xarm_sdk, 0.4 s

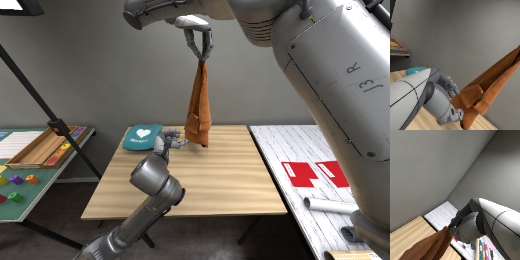R 712 -41 544, 5 -20 -98, 20 -96 21, 0, tips 19 50 133, 26 60 137, 7 54 134, -11 52 131. L 558 43 283, 62 -67 -40, -73 -68 0, 34, tips 14 -25 134, 25 -75 135, 7 -76 135, -12 -77 131. Base. Camera 140 -1 676, 76 -2 -65, -3 -100 0
right.set_servo_cartesian([711.8, -41.4, 543.7, 167.9, -0.2, 12.0])
right.set_gripper_position(0)
right.move_thumb(18.6, 50.2, 132.6)
right.move_index(25.7, 60.5, 136.9)
right.move_middle(6.9, 54.3, 133.6)
right.move_ring(-11.3, 51.8, 131.4)
left.set_servo_cartesian([558.5, 43.1, 282.8, -179.7, -66.6, -47.6])
left.set_gripper_position(279)
left.move_thumb(14.4, -25.3, 134.2)
left.move_index(25.0, -75.5, 135.5)
left.move_middle(6.8, -75.5, 135.1)
left.move_ring(-11.6, -76.8, 131.5)
base.move(0.0, 0.0, 0.0)

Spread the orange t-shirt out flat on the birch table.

right.set_servo_cartesian([711.8, -41.0, 544.1, 167.9, -0.2, 12.0])
right.move_thumb(19.3, 66.6, 124.7)
right.move_index(22.0, 43.8, 130.0)
right.move_middle(6.5, 50.4, 131.7)
left.set_servo_cartesian([575.1, 3.2, 284.1, -179.2, -68.3, -45.0])
left.set_gripper_position(277)
left.move_thumb(14.2, -25.1, 134.2)
left.move_index(25.0, -75.4, 135.5)
left.move_middle(6.9, -75.5, 135.2)
left.move_ring(-11.6, -76.7, 131.5)
base.move(-0.1, -0.1, 0.0)
